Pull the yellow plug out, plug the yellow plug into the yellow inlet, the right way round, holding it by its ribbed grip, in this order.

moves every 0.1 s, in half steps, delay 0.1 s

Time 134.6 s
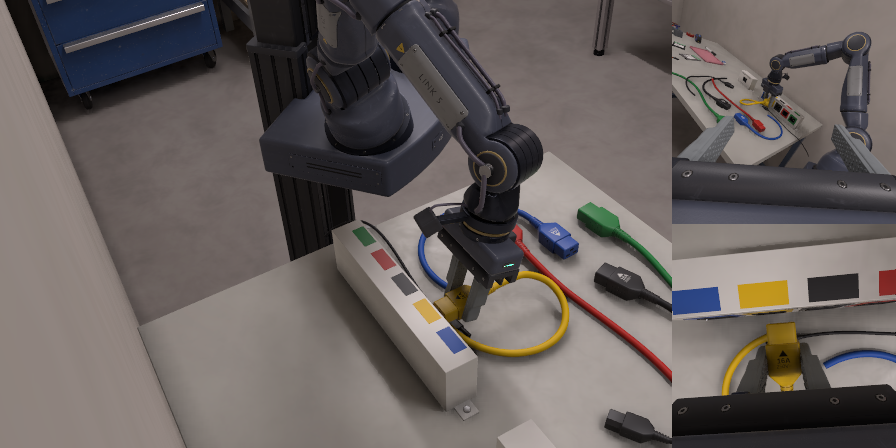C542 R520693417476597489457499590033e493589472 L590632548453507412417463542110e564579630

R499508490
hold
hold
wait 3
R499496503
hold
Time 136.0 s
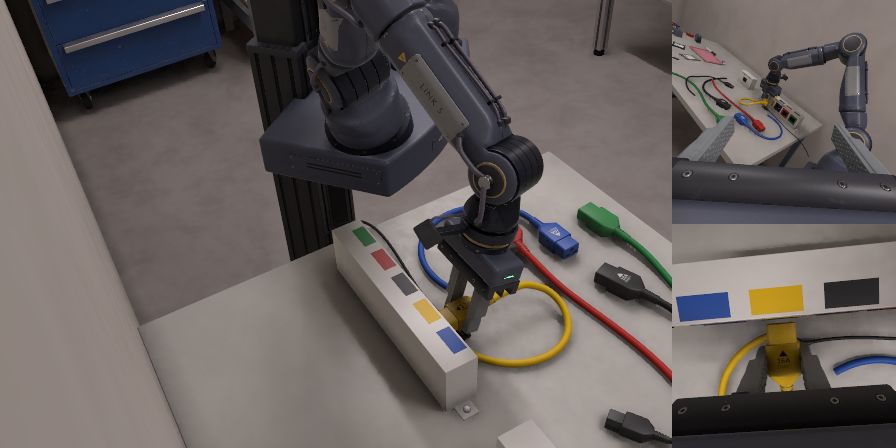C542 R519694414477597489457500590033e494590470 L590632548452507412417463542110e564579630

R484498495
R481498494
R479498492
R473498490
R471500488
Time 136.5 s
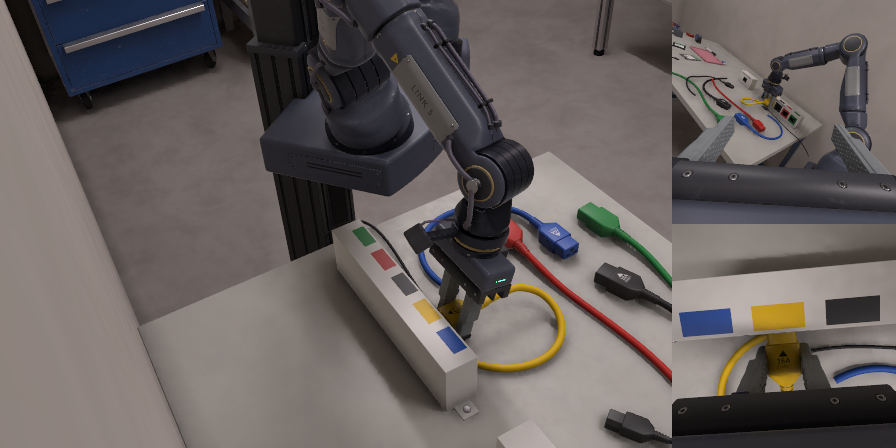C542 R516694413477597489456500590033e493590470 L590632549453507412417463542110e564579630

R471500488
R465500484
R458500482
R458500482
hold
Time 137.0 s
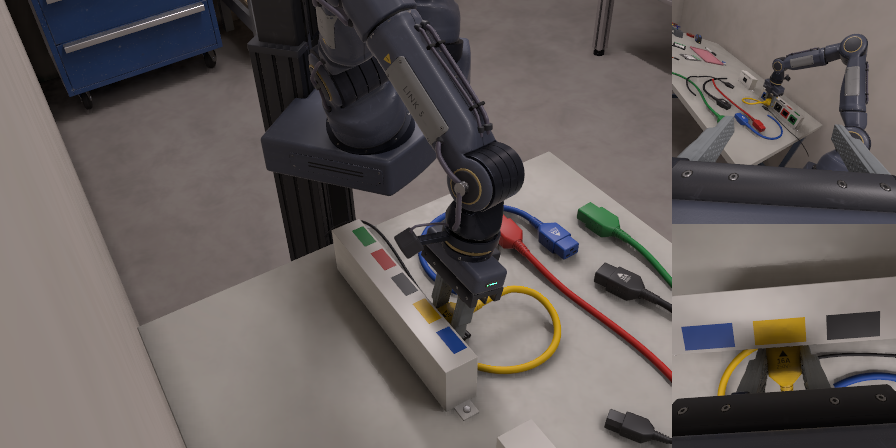C542 R514694412479597490456500590033e492590470 L590632549452507412417463542110e564579630

hold
R479500492
R491500499
R499500503
R504500507
R504498507 L501500502
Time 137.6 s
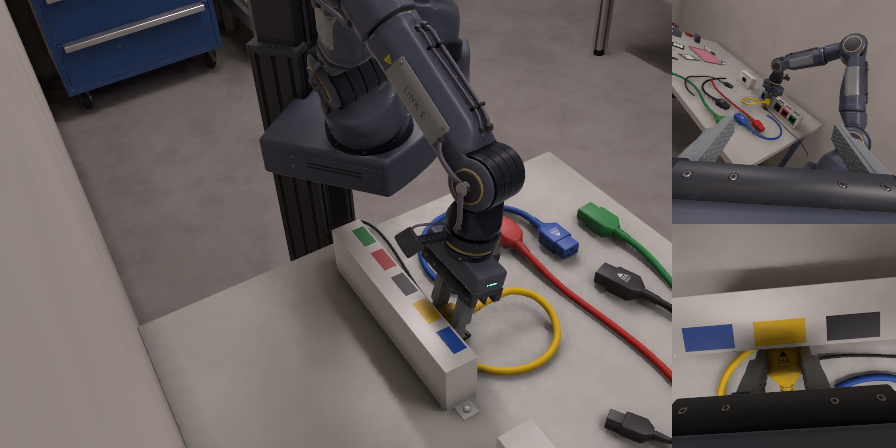C542 R514694412478597489456500590033e492590470 L589632548452507412417463542110e563579629

R506498506 L501500504
hold
R509498508
R509498508500500500525
R509498508
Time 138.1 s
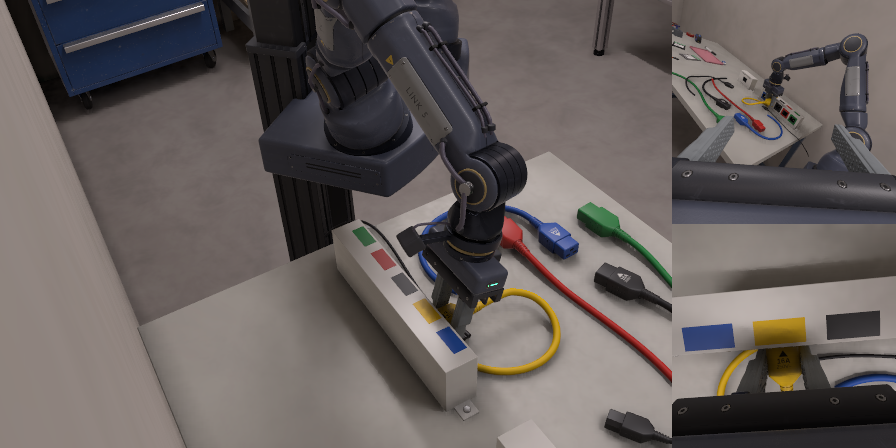C542 R514694412476596489456500590033e493590470 L589632548453507412417463542110e564579629

R509498508
R509498508
R507498508
hold
R496498501
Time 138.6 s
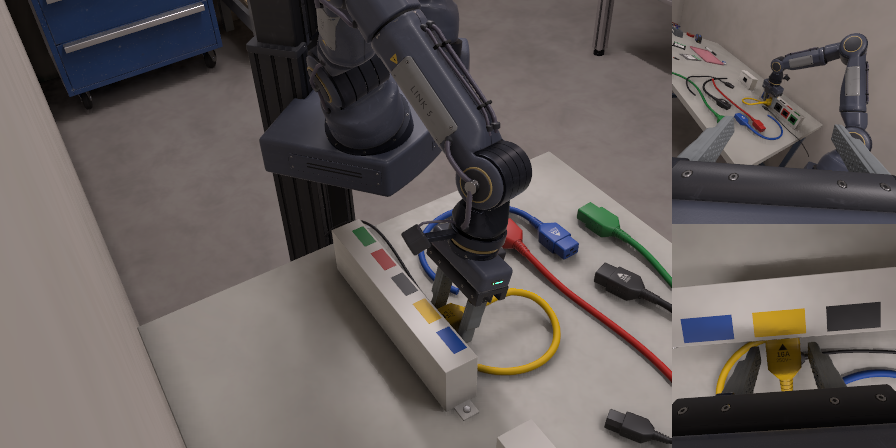C542 R516694413476596489456500590058e493590470 L590632548453507412417463542110e564579630

hold
R501496502 L499498503
R506480504
R508460506
R508444510
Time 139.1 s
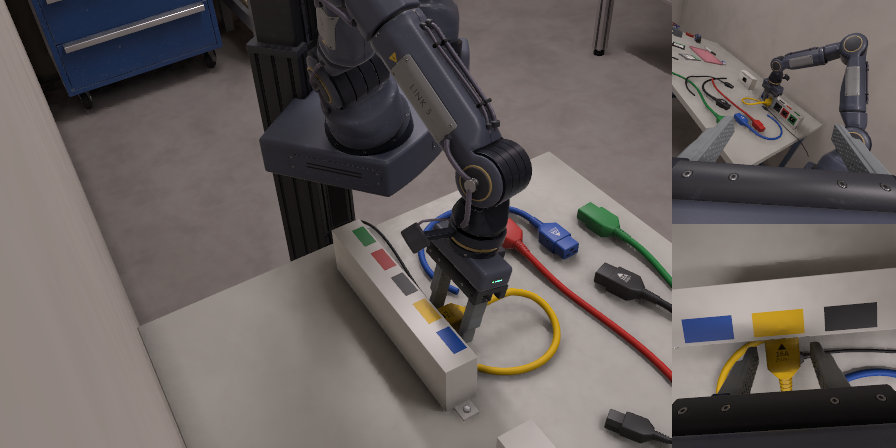C542 R516693413476597489456500590058e493590471 L590632548452507412417463542110e564579630

R506432513500500500540
R497420518500500500540
R484414522500500500540
R477414526500500500540
R475422525500500500531
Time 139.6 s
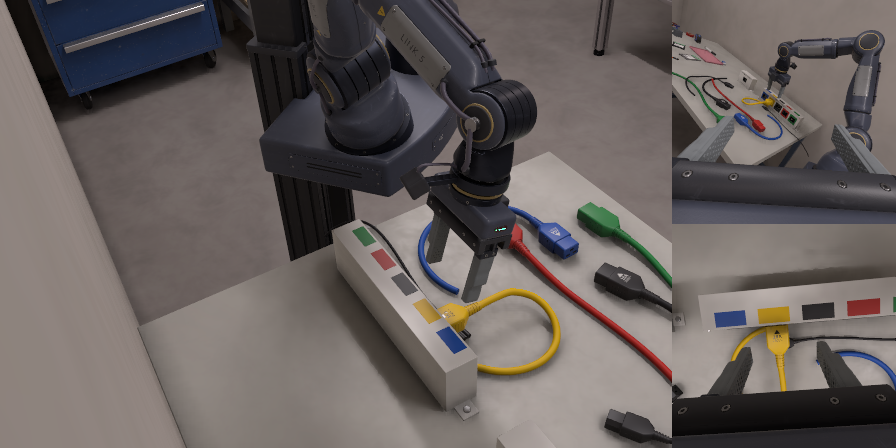C542 R516673416477597488456500590079e488583481 L590632548452507412417463542110e564579630

R478436522 L498500501
R482448516
R490470509
hold
hold
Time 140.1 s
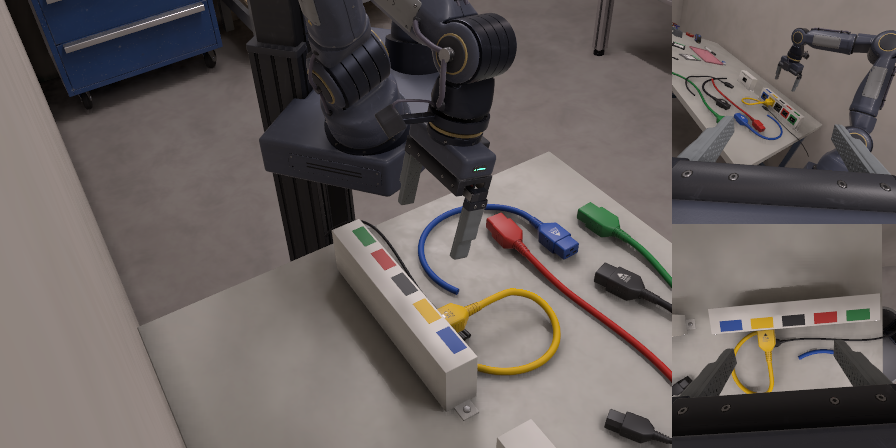C542 R511658421477597488456500590110e481579490 L590632548452507412417463542110e564579629

hold
hold
hold
hold
hold
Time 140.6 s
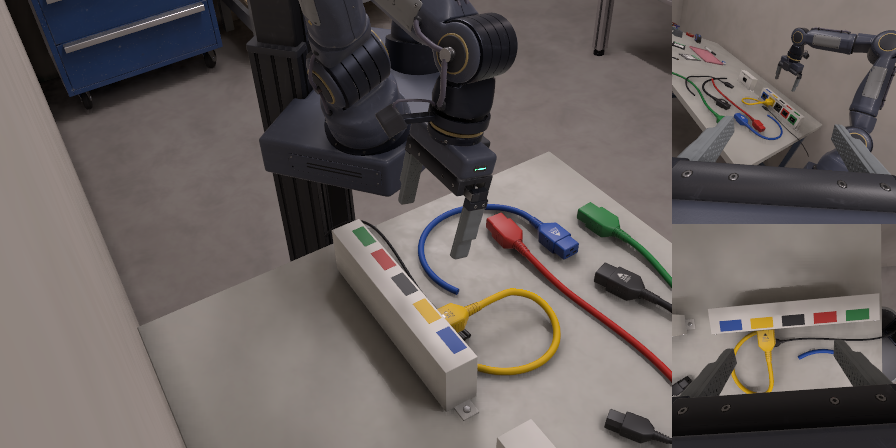C542 R511658421477597488456500590110e481579489 L590632548452507412417463542110e564579629

hold
hold
hold
hold
hold
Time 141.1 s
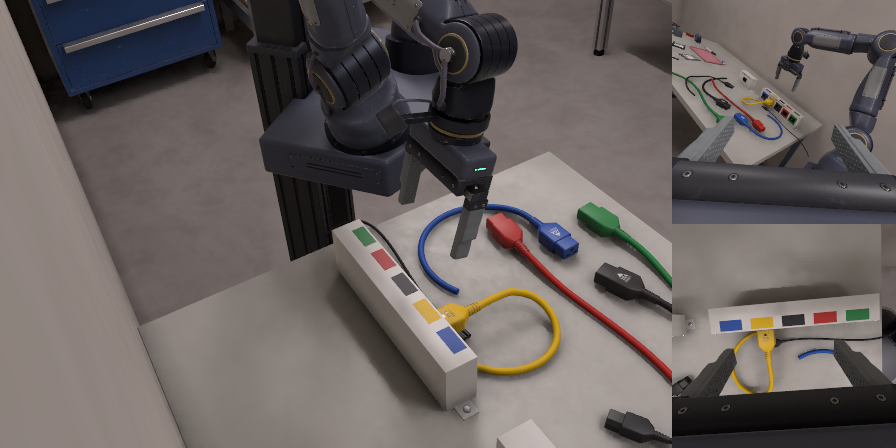C542 R511658421477597488456500590110e481579489 L590632548452507412417463542110e564579629

done
